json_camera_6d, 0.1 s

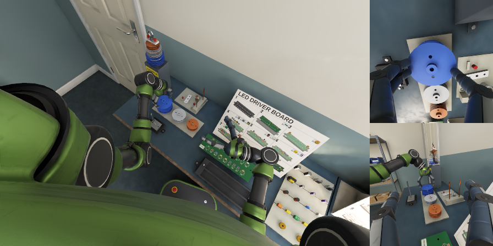R 140 26 693, -62 -69 36, 78 -55 29, 126, tips 0 -75 146, 12 74 147, -12 74 147. L -130 -137 935, 0 46 89, 77 -56 29, 78, tips 0 47 145, 12 -48 146, -12 -48 146. Camera 848, 0 -46 -89
{"right": {"position": [0.140, 0.026, 0.693], "rotation": [0.000, -0.459, -0.888, 0.782, -0.554, 0.286], "gripper": 0.126, "thumb": [0.000, -0.075, 0.146], "index": [0.012, 0.074, 0.147], "middle": [-0.012, 0.074, 0.147]}, "left": {"position": [-0.130, -0.137, 0.935], "rotation": [-0.633, -0.688, 0.356, 0.774, -0.564, 0.288], "gripper": 0.078, "thumb": [0.000, 0.047, 0.145], "index": [0.012, -0.048, 0.146], "middle": [-0.012, -0.048, 0.146]}}

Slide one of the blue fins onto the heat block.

{"right": {"position": [0.140, 0.026, 0.693], "rotation": [0.000, -0.459, -0.888, 0.782, -0.554, 0.286], "gripper": 0.126, "thumb": [0.000, -0.075, 0.146], "index": [0.012, 0.074, 0.147], "middle": [-0.012, 0.074, 0.147]}, "left": {"position": [-0.135, -0.150, 0.877], "rotation": [-0.633, -0.687, 0.356, 0.774, -0.563, 0.289], "gripper": 0.063, "thumb": [0.000, 0.038, 0.145], "index": [0.012, -0.040, 0.146], "middle": [-0.012, -0.041, 0.146]}}
